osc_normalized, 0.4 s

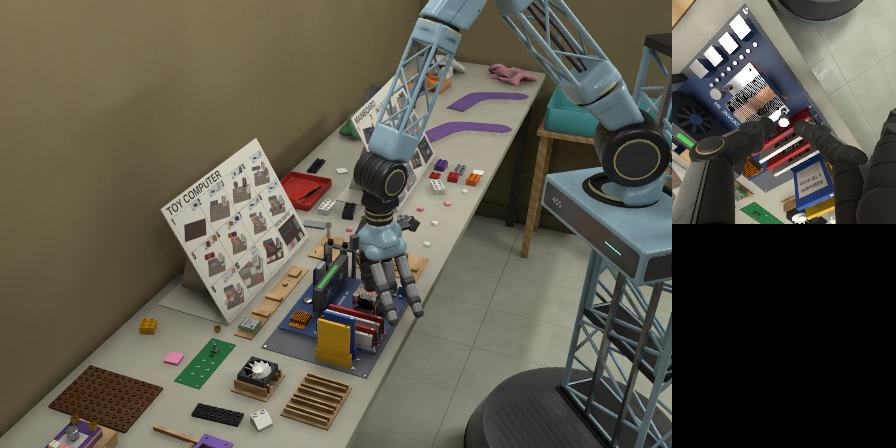R 602 -56 88, -1 0 -100, -16 99 0, 23, tips 0 -24 176, 30 123 159, 0 22 178, -30 123 159. Camera 1098 1171 1015, -27 -82 -50, -95 30 1

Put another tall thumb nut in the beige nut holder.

[0.004, 0.001, -0.022, 0.000, 0.000, 0.000, 0.71, 0.000, 0.000, 0.000, 0.000, 0.000, 0.000, 0.000, 0.000, 0.000, 0.000, 0.000, 0.000]
